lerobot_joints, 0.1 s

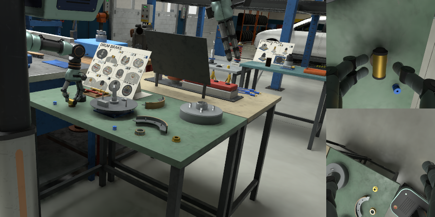R joints -8 113 139 -110 60 25, 434 -369 405, 42 -15 -90, -75 -61 -25, 126, tips 0 -75 146, 12 74 147, -12 74 147. L joints -14 36 95 37 -86 13, 318 423 42, -11 -3 -99, -98 -18 11, 38, tips 0 28 146, 12 -27 147, -12 -27 147. Torso joints 885. Base. Camera -362 -889 490, 67 67 -31, 72 -69 8
{"right_j1.pos": -8.5, "right_j2.pos": 112.7, "right_j3.pos": 138.7, "right_j4.pos": -109.7, "right_j5.pos": 60.4, "right_j6.pos": 25.0, "right_grip.pos": 100, "right_thumb_x.pos": 0.0, "right_thumb_y.pos": -74.9, "right_thumb_z.pos": 145.6, "right_index_x.pos": 11.5, "right_index_y.pos": 73.6, "right_index_z.pos": 146.7, "right_middle_x.pos": -11.5, "right_middle_y.pos": 73.6, "right_middle_z.pos": 146.7, "left_j1.pos": -14.2, "left_j2.pos": 36.3, "left_j3.pos": 94.7, "left_j4.pos": 37.4, "left_j5.pos": -85.6, "left_j6.pos": 13.2, "left_grip.pos": 30, "left_thumb_x.pos": 0.0, "left_thumb_y.pos": 28.1, "left_thumb_z.pos": 145.6, "left_index_x.pos": 11.5, "left_index_y.pos": -27.1, "left_index_z.pos": 146.6, "left_middle_x.pos": -11.5, "left_middle_y.pos": -27.1, "left_middle_z.pos": 146.6, "t1.pos": 885.2, "forward.pos": 0.0, "left.pos": 0.0, "turn_left.pos": 0.0}

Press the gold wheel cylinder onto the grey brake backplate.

{"right_j1.pos": -8.5, "right_j2.pos": 112.7, "right_j3.pos": 138.7, "right_j4.pos": -109.7, "right_j5.pos": 60.4, "right_j6.pos": 25.0, "right_grip.pos": 100, "right_thumb_x.pos": 0.0, "right_thumb_y.pos": -74.9, "right_thumb_z.pos": 145.6, "right_index_x.pos": 11.5, "right_index_y.pos": 73.6, "right_index_z.pos": 146.8, "right_middle_x.pos": -11.5, "right_middle_y.pos": 73.6, "right_middle_z.pos": 146.8, "left_j1.pos": -13.7, "left_j2.pos": 34.9, "left_j3.pos": 92.6, "left_j4.pos": 36.1, "left_j5.pos": -84.5, "left_j6.pos": 11.8, "left_grip.pos": 30, "left_thumb_x.pos": 0.0, "left_thumb_y.pos": 28.1, "left_thumb_z.pos": 145.8, "left_index_x.pos": 11.5, "left_index_y.pos": -26.8, "left_index_z.pos": 147.0, "left_middle_x.pos": -11.5, "left_middle_y.pos": -26.8, "left_middle_z.pos": 147.0, "t1.pos": 885.3, "forward.pos": 0.0, "left.pos": 0.0, "turn_left.pos": 0.0}
